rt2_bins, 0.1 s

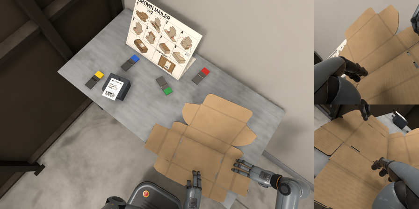R 548 -276 827, -1 -4 -100, 4 100 -4, 96, tips 17 -37 107, 32 130 106, 6 131 108, -21 131 104. L 379 -47 837, 47 18 -87, -82 -29 -50, 96, tips 17 13 121, 29 -107 123, 6 -107 124, -13 -40 67. Base. Camera 359 163 1827, 28 14 -95, 49 -87 1

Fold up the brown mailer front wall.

0 126 141 126 126 128 132 0 128 128 128 128 128 128 128 128 128 128 128 128 128 128 125 129 126 127 0 128 128 128 128 128 128 128 128 128 128 128 128 128 128 128
